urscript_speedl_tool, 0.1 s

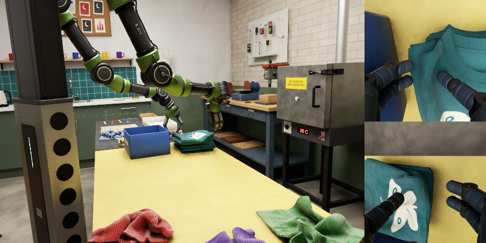R 157 263 1417, 2 92 40, 38 36 -85, 56, tips 0 -37 146, 12 36 147, -12 36 147. L -68 331 1582, 0 100 0, 99 0 16, 31, tips 0 24 146, 12 -23 147, -12 -23 147. Base. Camera 1227, -1 17 99, 100 4 0

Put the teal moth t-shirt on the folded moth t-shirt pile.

speedl(in_tool([0.000, 0.000, 0.000, 0.00, 0.00, 0.00]), a=5) # right
rq_move(142) # right
set_thumb([0.000, 0.000, 0.000]) # right
set_index([0.000, 0.000, 0.000]) # right
set_middle([0.000, 0.000, 0.000]) # right
speedl(in_tool([-0.001, -0.007, -0.051, 0.00, 0.00, 0.00]), a=5) # left
rq_move(193) # left
set_thumb([0.000, 0.000, 0.000]) # left
set_index([0.000, 0.000, 0.000]) # left
set_middle([0.000, 0.000, 0.000]) # left
set_base([0.000, 0.000, 0.00])
